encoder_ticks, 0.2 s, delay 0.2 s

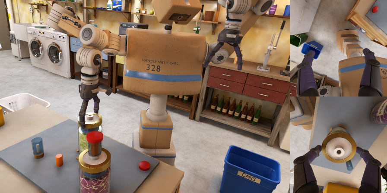R joints 124 42 -122 106 -75 21 166, 388 -326 1022, 0 0 -100, 96 -28 0, 89, tips 0 -53 146, 0 53 146. L joints 161 23 -115 109 -77 62 -101, 282 201 1240, 0 0 -100, 0 -100 0, 126, tips 0 75 146, 0 -74 147. Torso joints 534. Base. Camera 1100 -199 1429, -92 10 -39, 7 99 9
3460,2521,658,3250,1196,2284,3940,89,0,-53,146,0,53,146,3883,2307,740,3291,1177,2753,901,126,0,75,146,0,-74,147,534,0,0,2048

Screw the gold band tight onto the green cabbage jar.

3486,2509,615,3255,1230,2298,3553,103,0,-60,146,0,60,146,3883,2306,739,3289,1176,2754,899,126,0,75,146,0,-74,147,534,0,0,2048
